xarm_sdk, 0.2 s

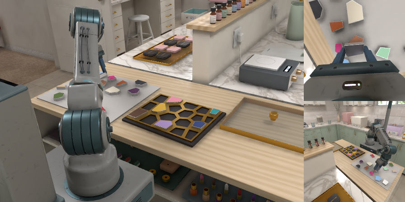R 534 426 58, 6 -26 -96, -96 25 -12, 58. Camera -382 -544 609, 71 53 -47, 57 -82 -5
arm.set_servo_cartesian([534.1, 426.4, 58.3, -172.7, -13.4, -106.2])
arm.set_gripper_position(448)

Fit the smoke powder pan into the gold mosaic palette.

arm.set_servo_cartesian([533.8, 392.3, 60.2, -170.0, -10.4, -123.3])
arm.set_gripper_position(372)
